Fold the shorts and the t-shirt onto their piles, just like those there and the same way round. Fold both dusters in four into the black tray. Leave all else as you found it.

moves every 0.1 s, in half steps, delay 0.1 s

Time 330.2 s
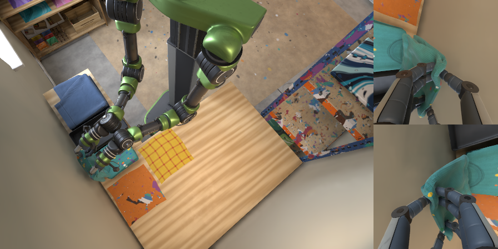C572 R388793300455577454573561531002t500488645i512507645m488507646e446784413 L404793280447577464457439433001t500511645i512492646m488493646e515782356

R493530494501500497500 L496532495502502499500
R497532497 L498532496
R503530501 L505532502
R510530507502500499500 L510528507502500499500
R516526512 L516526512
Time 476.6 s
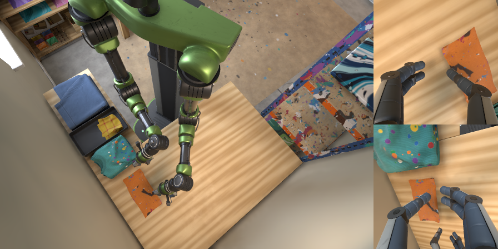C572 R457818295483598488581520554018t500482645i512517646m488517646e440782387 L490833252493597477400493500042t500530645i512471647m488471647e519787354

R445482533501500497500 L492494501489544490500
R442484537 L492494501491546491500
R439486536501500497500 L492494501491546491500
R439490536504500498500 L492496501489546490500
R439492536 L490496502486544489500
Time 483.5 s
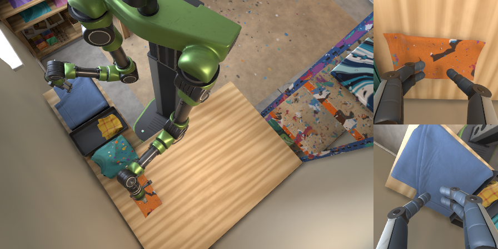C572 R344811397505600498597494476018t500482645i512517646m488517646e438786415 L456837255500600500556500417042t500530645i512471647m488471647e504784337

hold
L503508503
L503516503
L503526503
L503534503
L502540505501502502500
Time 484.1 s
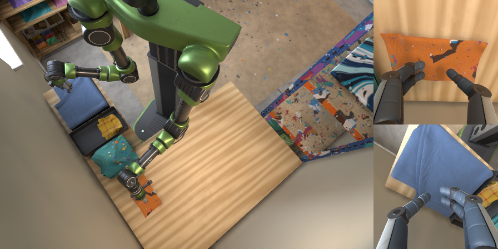C572 R344811397505600498597494476018t500482645i512517646m488517646e438786415 L456839255500600500556500417042t500530645i512471647m488471647e504784337

L502542505
L502536505
L503528503500500500500
hold
hold
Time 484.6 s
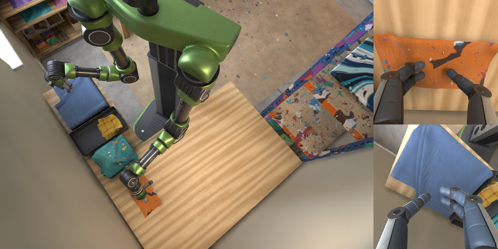C572 R344811397505600498597494476018t500482645i512517646m488517646e438786415 L456847256500600500556500417042t500530645i512471647m488471647e504784338

L501502502
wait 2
L501502502
L503504501
L503508501
L503508501
L501510502
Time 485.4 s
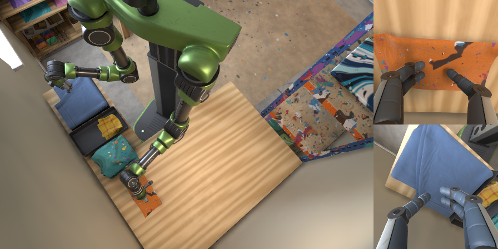C572 R344811397505600498597494476018t500482645i512517646m488517646e438786415 L456848256500600500556500417042t500530645i512471647m488471647e504784337

L502510504
L502510504
L503510503
L503510501
L503510501
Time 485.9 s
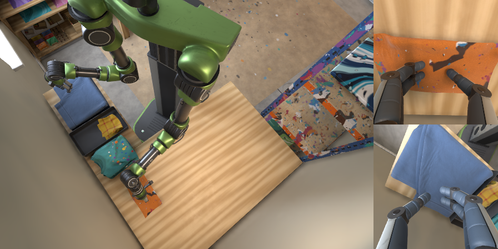C572 R344811397505600498597494476018t500482645i512517646m488517646e438786415 L456850256500600500556500417042t500530645i512471647m488471647e504784337

L503500503
hold
L503500501
R503500501
hold
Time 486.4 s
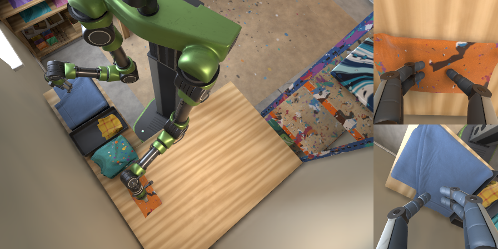C572 R344811397505600498597494476018t500482645i512517646m488517646e438786415 L456850256500600500556500417042t500530645i512471647m488471647e504784337

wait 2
L501504502
L501506502
L501508502
L503510503
hold
L503508501
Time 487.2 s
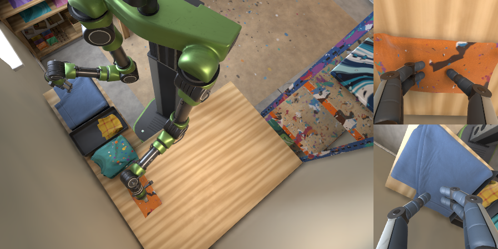C572 R344811397505600498597494476018t500482645i512517646m488517646e438786416 L456850256500600500556500417042t500530645i512471646m488471646e504784337

hold
hold
Lt500500501
hold
hold
Lm500499501
L502508504
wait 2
Lt500494500i500505500m500505500
hold
Lm500505500
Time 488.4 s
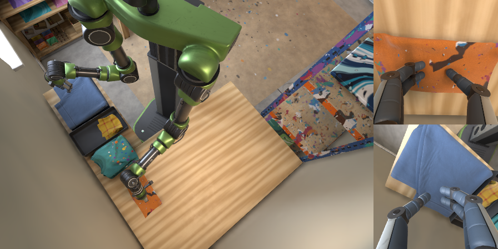C572 R344811397505600498597494476018t500482645i512517646m488517646e438786416 L456850255500600500556500417039t500528646i512472647m488472647e504784337

Lt500494500i500505500m500505500
Lt500494500i500505500m500505500
Lm500505500
Lt500494500i500505500m500505500
Lt500495500i500505500m500505500
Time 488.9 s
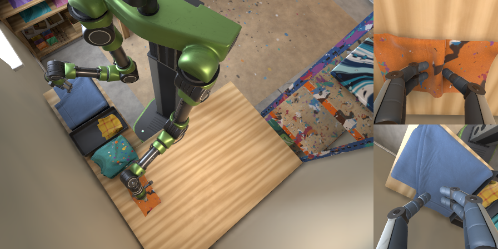C572 R344811397505600498597494476018t500482645i512517646m488517646e438786416 L456850255500600500556500417025t500521646i512479646m488479647e504784337

Lt500495500m500505500
Lt500495500i500505500m500505500
Lt500495500i500505500m500505500
Lt500495500m500505500
Lt500495500i500505500m500505500
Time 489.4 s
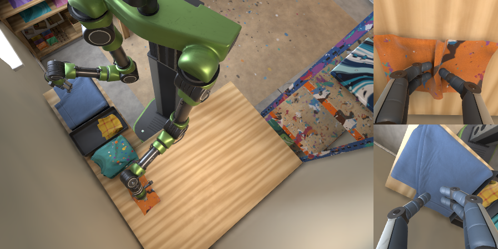C572 R344811397505600498597494476018t500482645i512517646m488517646e438786416 L456850255500600500556500417012t500514645i512485646m488485647e504784337

Lt500495500i500505500m500505500
Lt500501500i500505500m500505500
Lt500501500i500505500m500505500
Li500505500m500505500
Lt500501500i500505500m500505500
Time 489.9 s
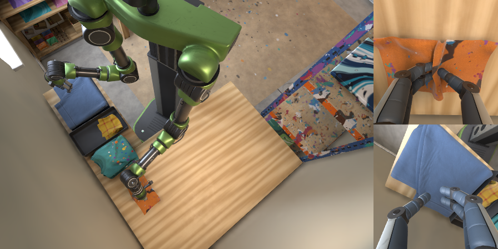C572 R344811397505600498597494476018t500482645i512517646m488517646e438786416 L456850255500600500556500417004t500512645i512490647m488491647e504784337

Li500505500m500505500
Li500506500m500506500
Li500506500m500506500
Li500506500
Lt500489496i500508496m500508496
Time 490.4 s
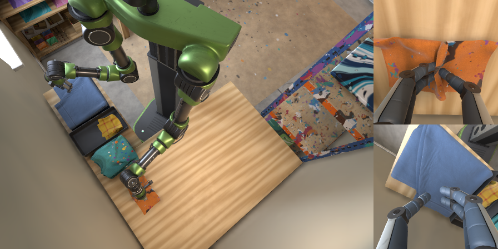C572 R344811397505600498597494476018t500482645i512517646m488517646e438786416 L456850256500600500556500417001t500514646i512496647m488497647e504784337

L505508502t500478489i500515491m500515491
Lt500472485i500520488m500520488
hold
L503508503
hold
hold
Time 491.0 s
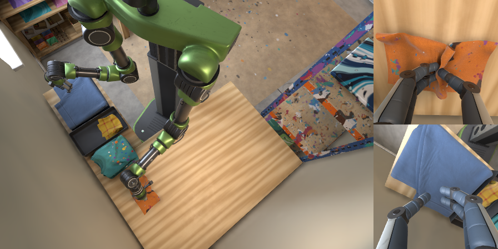C572 R344811397505600498597494476018t500482645i512517646m488517646e438786415 L456850255500600500556500417000t500512645i512497646m488499646e504784337

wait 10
L503510503
hold
L503508503
hold
hold
hold
hold
L503496503
L503492503
L503480503
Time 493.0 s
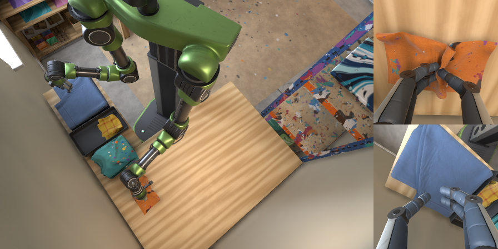C572 R344811397505600498597494476018t500482645i512517646m488517646e438786416 L456850255500600500556500417000t500511644i512498646m488499646e504784337

L504468505
L503460503
L502456504
L501456502
L501456502
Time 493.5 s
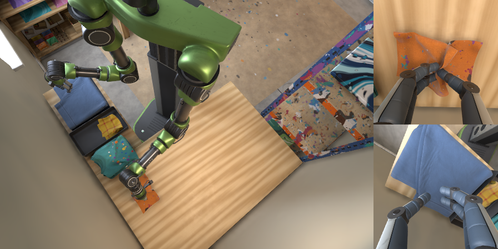C572 R344811397505600498597495476018t500482645i512517646m488517646e438786416 L456842256500600500556500417000t500511644i512498646m488499646e505784338

L503456501
L503456501
L503456503
L502456504
L501456502
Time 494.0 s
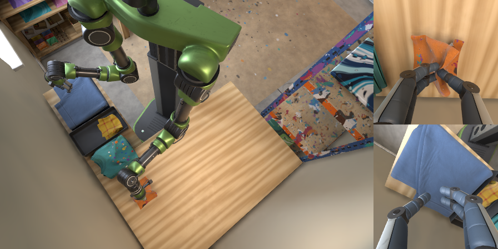C572 R344811397505600498597494476018t500482645i512517646m488517646e438786416 L456833256500600500556500417000t500511644i512498646m488499646e505784338

L501456502500502500500
L501456502500504500500
L500458504500506500500
L500458504
L500458504500506500500
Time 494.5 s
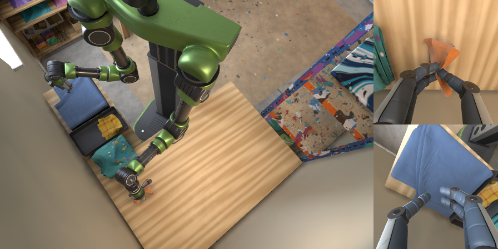C572 R344811397505600498597494476018t500482645i512517646m488517646e438786416 L456824256500600500554500416000t500511644i512498646m488499646e504784337

L499456503
L497458503500506500500
L497464503
L498474505500504500500
L500484504
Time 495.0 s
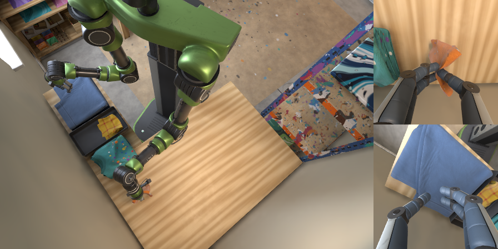C572 R344811397505600498597494476018t500482645i512517646m488517646e438786416 L455815256500600500551500414000t500511644i512498646m488499646e503783336

hold
hold
hold
hold
hold
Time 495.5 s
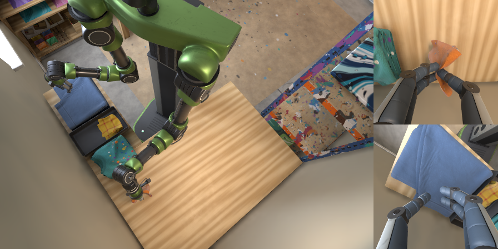C572 R344811397505600498597494476018t500482645i512517646m488517646e438786416 L455813257500600500550500414000t500511644i512498646m488499646e503783336

hold
hold
hold
hold
hold
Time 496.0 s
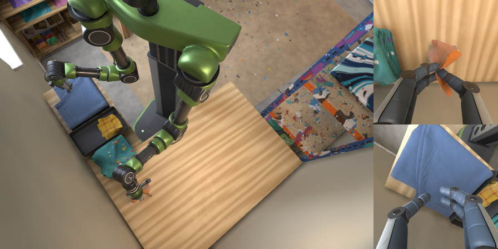C572 R344811397505600498597494476018t500482645i512517646m488517646e438786416 L455813257500600500550500414000t500511644i512498646m488499646e503783336

hold
hold
hold
hold
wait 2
L501490502500504500500
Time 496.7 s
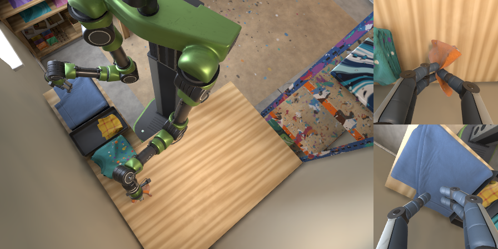C572 R344811397505600498597494476018t500482645i512517646m488517646e438786416 L455813257500600500550500414000t500511644i512498646m488499646e503783336

L499478503498508501500
L494462505498512501500
L489452509499514503500
L484446514499518503500
L480444518497520503500
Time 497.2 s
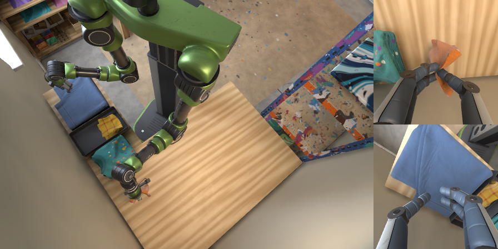C572 R344811397505600498597495476018t500482645i512517646m488517646e438786416 L454807257499600499544500410000t500511644i512498646m488499646e502783336

L476450520497522503500
L473456523497522503500
L471464524497524503500
L470470526496524502500
L467474528496526502500
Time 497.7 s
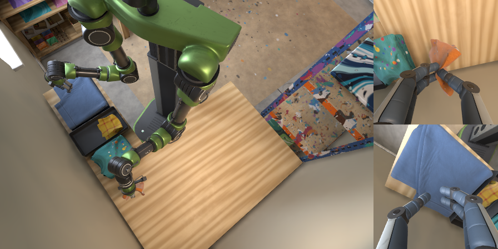C572 R344811397505600498597494476018t500482645i512517646m488517646e438786416 L448797261496600498529499404000t500511644i512498646m488499646e500782335

L464478532496526502500
L461482535499526503500
L458486538499526503500
L458490538497526503500
L457494537497526503500
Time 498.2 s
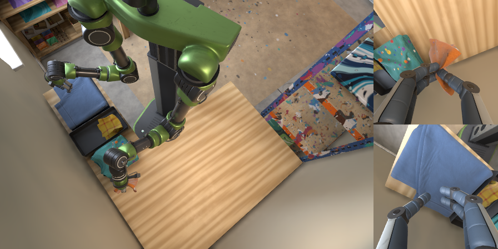C572 R344811397505600498597494476018t500482645i512517646m488517646e438786416 L439793268495600497511497401000t500511644i512498646m488499646e498782337

L458496538496526502500
L458498538496524502500
L457498541495524502500
L454500540495524504500
L455500542495524504500
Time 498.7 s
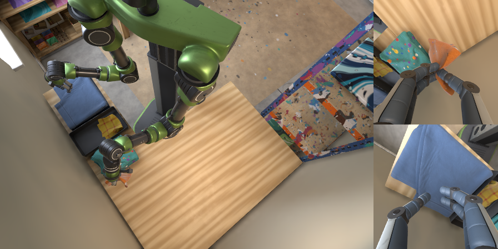C572 R344811397505600498597494476018t500482645i512517646m488517646e438786416 L430792276493600495493494400000t500511644i512498646m488499646e497783340

L453500543497524503500
L455500542496522502500
L453500543496522502500
L453500543496522502500
L453500543497522503500
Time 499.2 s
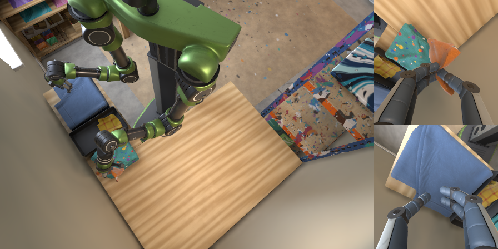C572 R344811397505600498597494476018t500482645i512517646m488517646e438786416 L420792284490599493477491403000t500511644i512498646m488499646e496783342

L456500544496522502500
L456500544496522502500
L456500544496522502500
L455502542496522502500
L453502543496520502500
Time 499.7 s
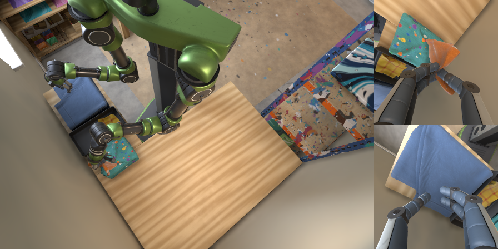C572 R344811397505600498597494476018t500482645i512517646m488517646e438786416 L410792293488599492462488408000t500510644i512498646m488499646e493782344

L455502542496520502500
L456502544496520502500
L456502544496520500500
L456502544497518499500
L456502544497520499500
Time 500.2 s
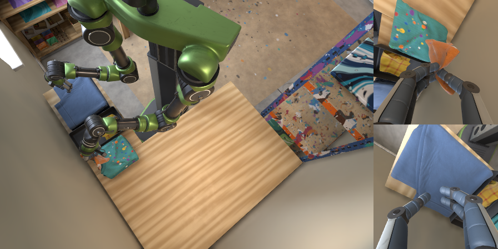C572 R344811397505600498597494476018t500482645i512517646m488517646e438786416 L400792302487599491449486415000t500510644i512498646m488499646e490781346

L456500544498520501500
L457502546496522502500
L457502546496522502500
L457502546496522500500
L459504545496520500500
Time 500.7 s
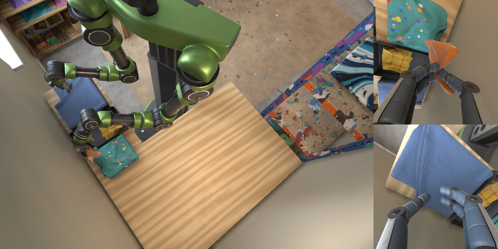C572 R344811397505600498597494476018t500482645i512517646m488517646e438786416 L390792311486599491437484424000t500510644i512498646m488499646e486780348

L460504547496518500500
L461506546498514501500
L462508548498512501500
L462512548498510501500
L462514548496512500500
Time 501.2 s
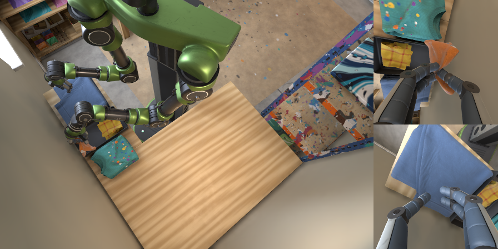C572 R344811397505600498597494476018t500482645i512517646m488517646e438786416 L381793320485598490428483433000t500510644i512498646m488499646e481778350

L462516548496512500500
L463520545496514500500
L469532538496512502500
L475542527497510503500
L482552519
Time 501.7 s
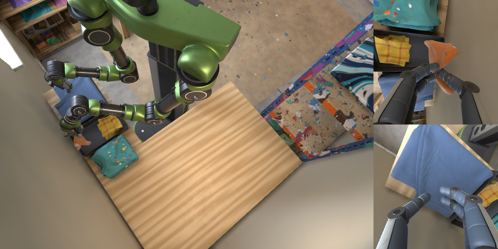C572 R344811397505600498597494476018t500482645i512517646m488517646e438786416 L372798329485598488423481440000t500510644i512498646m488499646e477777353

L490558511499502503500
L492562506497502503500
L495562504496500506500
L496554502496500506500
L501542502
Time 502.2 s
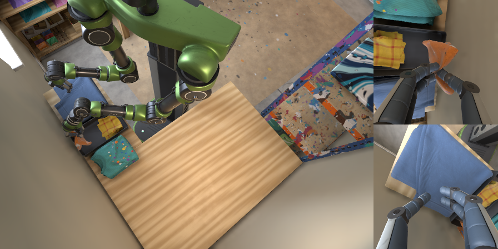C572 R344811397505600498597494476018t500482645i512517646m488517646e438786416 L369810331482598487422478441000t500510644i512498646m488499646e479777354

L503526501497500503500
L503512501
hold
hold
hold
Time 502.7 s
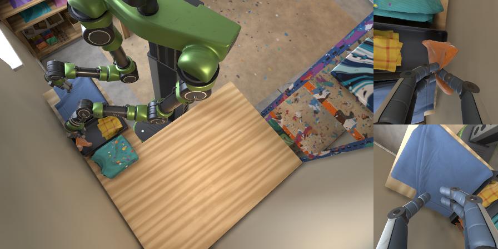C572 R344811397505600498597494476018t500482645i512517646m488517646e438786416 L369814331480597486423476442000t500510644i512498646m488499646e481778354

hold
hold
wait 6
L503504503
L506508504
L509514505
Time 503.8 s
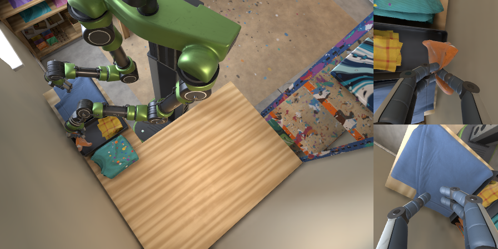C572 R344811397505600498597494476018t500482645i512517646m488517646e438786416 L369814331480597486423476442000t500510644i512498646m488499646e481778354

L509518505498500501500
L509522505
L507522506497500503500
L505518502496500506500
L503514501493500510500
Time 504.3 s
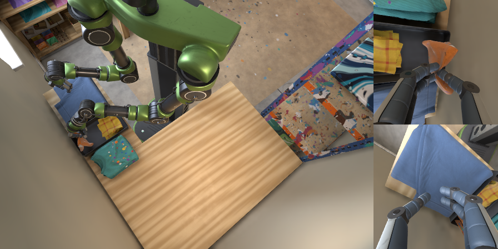C572 R344811397505600498597494476018t500482645i512517646m488517646e438786416 L370818331480597485423475442000t500510644i512498646m488499646e482779354

L499510498491500510500
L497508499490500513500
L497508497490500513500
L496508495490500513500
L496508495490500513500
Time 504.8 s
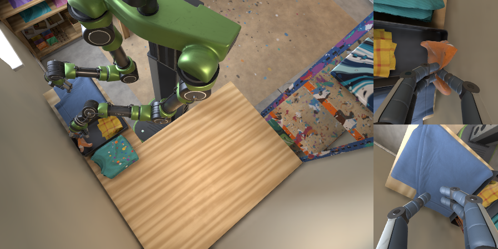C572 R344811397505600498597494476018t500482645i512517646m488517646e438786416 L369820331473594479425466443000t500510644i512498646m488499646e485780355

L496508495490500511500
L496510495490500513500
L496510495490500513500
L498512496490500513500
L499512498491500510500
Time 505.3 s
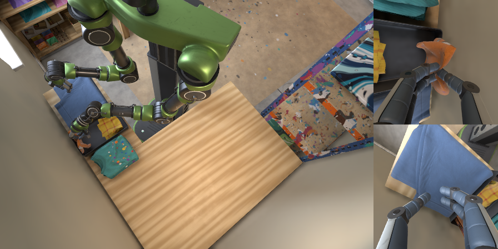C572 R344811397505600498597494476018t500482645i512517646m488517646e438786416 L367822329465590473429456446000t500510644i512498646m488499646e488781355

L503514501491500510500
L506518504493502510500
L510522507495502509500
L510524509494500507500
L512522508
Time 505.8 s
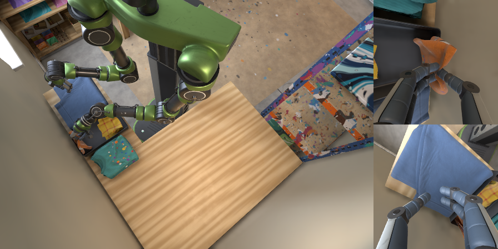C572 R344811397505600498597494476018t500482645i512517646m488517646e438786416 L367825329458585469432448449000t500510644i512498646m488499646e491782356

L512520508497500503500
L513520510
L516518511499500503500
L516518511
L517518510
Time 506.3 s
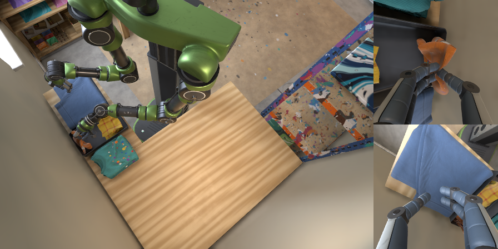C572 R344811397505600498597494476018t500482645i512517646m488517646e438786416 L369829331456584467433445450000t500510644i512498646m488499646e493783356

L513514510498500501500
L512510508
L507506506
hold
L503502503
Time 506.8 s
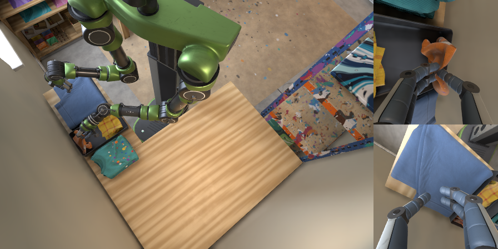C572 R344811397505600498597494476018t500482645i512517646m488517646e438786416 L372831332456583466434444450000t500510644i512498646m488499646e495783357

hold
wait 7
L506500504
L510498507
L516498511
L519498513501500502500
